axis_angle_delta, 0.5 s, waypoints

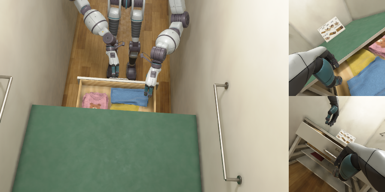R 476 -45 703, 50 9 -86, 85 14 51, 13, tips 21 41 153, 30 75 155, 6 72 153. L 678 173 866, 18 -2 -98, -98 12 -18, 36, tips 21 -30 153, 30 -86 155, 6 -86 155. Base. Camera 1506 -3 2385, -46 9 -88, -2 99 11

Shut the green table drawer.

right position: 5.7 0.0 -0.1; rotation: -0.08 0.91 0.40 0.3; gripper: 1.7; thumb: 0.0 0.0 0.0; index: 0.0 0.1 0.0; middle: -0.1 0.9 0.3
left position: 0.0 0.0 -0.1; rotation: -0.41 0.89 -0.18 0.1; gripper: 3.6; thumb: 0.0 0.0 0.0; index: 0.0 -0.1 0.0; middle: 0.0 -0.1 0.0
base: 0.0 0.0 0.0
